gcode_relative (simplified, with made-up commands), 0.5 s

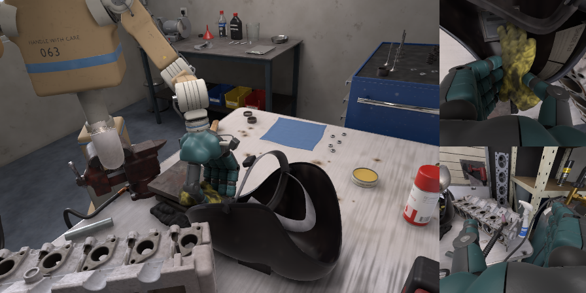R 628 -260 354, 87 48 -14, 49 -87 7, 156, tips 0 -96 181, 43 93 184, 14 93 184, -14 93 184, -43 93 184. L 663 431 161, 25 4 -97, 71 -68 16, 43, tips 0 36 180, 43 -33 184, 14 -33 184, -14 -33 184, -43 -33 184. Camera 1256 400 673, -84 10 -53, 17 98 -9

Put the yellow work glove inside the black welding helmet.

T1 G91 G1 X-0.5 Y0.2 Z0.3
T2 G91 G1 X41.5 Y35.6 Z-32.1 A-1.4 B-7.8 C1.8 S28.5
